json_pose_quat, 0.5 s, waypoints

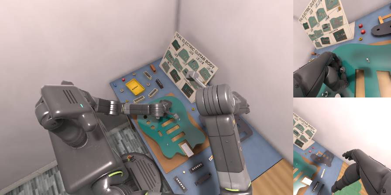R 446 -183 1339, 0 0 -100, 100 0 0, 96, tips 15 -12 123, 21 106 124, 4 106 125, -13 107 122, -28 104 102. L 439 121 871, 0 -1 -100, -85 -53 0, 16, tips 17 -25 106, 17 -69 107, 6 -44 74, -10 -41 66, -22 -39 59. Base. Camera 126 -319 1890, 21 50 -84, 86 -51 -9
{"right": {"position": [0.446, -0.183, 1.339], "rotation": [0.001, -0.707, -0.707, -0.001], "gripper": 0.096, "thumb": [0.015, -0.012, 0.123], "index": [0.021, 0.106, 0.124], "middle": [0.004, 0.106, 0.125], "ring": [-0.013, 0.107, 0.122], "little": [-0.028, 0.104, 0.102]}, "left": {"position": [0.439, 0.121, 0.871], "rotation": [0.003, 0.875, -0.485, 0.002], "gripper": 0.016, "thumb": [0.017, -0.025, 0.106], "index": [0.017, -0.069, 0.107], "middle": [0.006, -0.044, 0.074], "ring": [-0.010, -0.041, 0.066], "little": [-0.022, -0.039, 0.059]}, "base": [0.000, 0.000, 0.000]}

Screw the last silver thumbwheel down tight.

{"right": {"position": [0.447, -0.183, 1.339], "rotation": [0.001, -0.707, -0.707, 0.000]}, "left": {"position": [0.438, 0.121, 0.870], "rotation": [0.002, 0.883, -0.468, -0.001], "gripper": 0.013, "thumb": [0.017, -0.029, 0.106], "index": [0.017, -0.066, 0.107], "little": [-0.021, -0.039, 0.059]}}
